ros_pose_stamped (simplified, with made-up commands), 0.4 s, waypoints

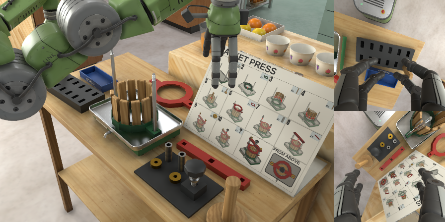R 570 -330 344, 0 1 -100, 64 77 1, 126, tips 18 -74 147, 18 74 147, -18 74 147, -18 -74 147. L 472 311 159, -1 -1 -100, -28 96 0, 53, tips 18 34 147, 18 -34 147, -18 -18 147, -18 18 146. Base. Camera -6 -782 728, 55 60 -58, 74 -67 1
right_pose: {position: {x: 0.5698, y: -0.3298, z: 0.3443}, orientation: {x: 0.340, y: 0.940, z: 0.003, w: 0.001}}
right_gripper: {position: 0.1261}
right_thumb: {thumb_x: 0.0184, thumb_y: -0.0738, thumb_z: 0.1467}
right_index: {index_x: 0.0184, index_y: 0.0737, index_z: 0.1467}
right_middle: {middle_x: -0.0184, middle_y: 0.0737, middle_z: 0.1467}
right_ring: {ring_x: -0.0184, ring_y: -0.0737, ring_z: 0.1467}
left_pose: {position: {x: 0.4715, y: 0.3115, z: 0.1588}, orientation: {x: 0.139, y: -0.990, z: 0.003, w: 0.006}}
left_gripper: {position: 0.0526}
left_thumb: {thumb_x: 0.0185, thumb_y: 0.0343, thumb_z: 0.1467}
left_index: {index_x: 0.0184, index_y: -0.0343, index_z: 0.1466}
left_middle: {middle_x: -0.0184, middle_y: -0.0180, middle_z: 0.1470}
left_ring: {ring_x: -0.0184, ring_y: 0.0179, ring_z: 0.1465}
base: {forward: 0.0000, left: 0.0000, turn_left: 0.000}

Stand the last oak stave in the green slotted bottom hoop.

right_pose: {position: {x: 0.5698, y: -0.3294, z: 0.3443}, orientation: {x: 0.340, y: 0.940, z: 0.002, w: 0.000}}
right_middle: {middle_x: -0.0184, middle_y: 0.0736, middle_z: 0.1467}
left_pose: {position: {x: 0.4877, y: 0.3889, z: 0.1427}, orientation: {x: 0.053, y: -0.999, z: -0.001, w: 0.000}}
left_gripper: {position: 0.0531}
left_index: {index_x: 0.0184, index_y: -0.0349, index_z: 0.1466}
left_middle: {middle_x: -0.0184, middle_y: -0.0176, middle_z: 0.1470}
left_ring: {ring_x: -0.0184, ring_y: 0.0180, ring_z: 0.1464}
base: {forward: 0.0001, left: 0.0001, turn_left: 0.000}
